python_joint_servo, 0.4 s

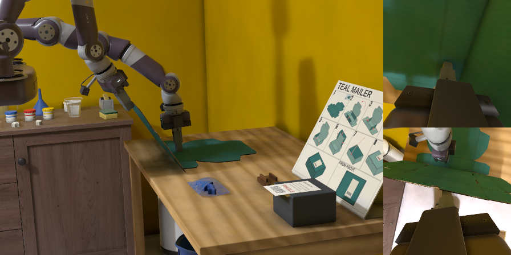R joints -23 23 30 119 3 -26 -1, 437 -29 964, 50 19 -85, 36 -93 0, 0. L joints -17 90 6 31 -1 48 -73, 610 28 795, 8 -1 -100, -100 1 -8, 0. Torso joints 783. Base. Camera 132 -2035 1322, 24 95 -21, 97 -25 -4
right.servo_j([-0.404, 0.409, 0.527, 2.079, 0.045, -0.446, -0.010])
right.gripper.move(0.000)
left.servo_j([-0.304, 1.568, 0.102, 0.545, -0.023, 0.846, -1.266])
left.gripper.move(0.000)
torso.move(0.783)
base.move(0.000, 0.000, 0.000)

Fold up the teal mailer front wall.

right.servo_j([-0.557, 0.581, 0.670, 2.147, 0.136, -0.823, 0.067])
left.servo_j([-0.302, 1.570, 0.105, 0.546, -0.019, 0.843, -1.268])
torso.move(0.780)
